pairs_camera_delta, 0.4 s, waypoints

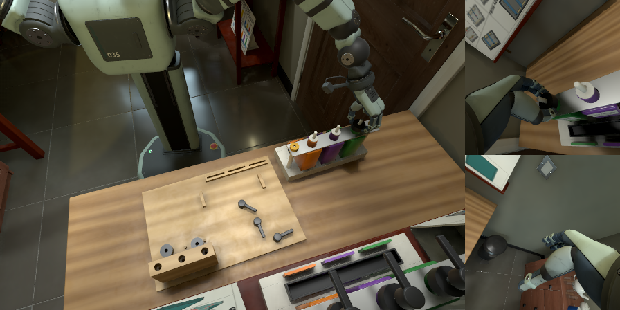R -619 -77 425, 4 54 84, -22 83 -52, 81, tips 13 -10 103, 18 89 104, 3 90 105, -11 90 102. L 355 -87 741, 3 53 85, -70 -59 40, 28, tips 14 -20 104, 20 -61 105, 5 -60 105, -8 -34 49. Base. Camera 1536, -3 -54 -84

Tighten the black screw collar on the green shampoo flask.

R: position x=+1 y=+1 z=+0 rotation rx=+0.0 ry=-0.1 rz=-0.1 | L: position x=+1 y=+2 z=+1 rotation rx=+1.1 ry=+26.4 rz=+42.2 grip=-14 thumb thumb_x=+1 thumb_y=-10 thumb_z=-2 index index_x=-1 index_y=+6 index_z=-1 middle middle_x=+0 middle_y=+5 middle_z=-2 ring ring_x=+0 ring_y=-1 ring_z=-2 | base forward=+0 left=+0 turn_left=+0.0
